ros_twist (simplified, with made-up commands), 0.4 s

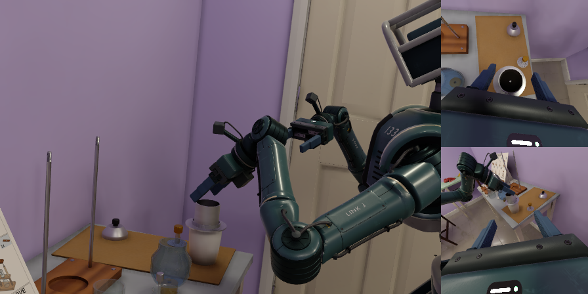R 362 -133 250, 46 82 -33, 87 -50 -2, 80. L 500 151 165, 64 -15 -76, -25 -97 -1, 76. Base. Camera 176 1342 515, 24 -95 -19, -96 -26 10

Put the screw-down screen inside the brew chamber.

right_twist: {linear: {x: 0.085, y: 0.187, z: -0.105}, angular: {x: 0.21, y: -0.15, z: -0.08}}
right_gripper: {position: 0.080}
left_twist: {linear: {x: 0.090, y: -0.074, z: 0.057}, angular: {x: 0.22, y: 0.62, z: -0.17}}
left_gripper: {position: 0.076}
cmd_vel: {linear: {x: 0.000, y: 0.000}, angular: {z: 0.000}}
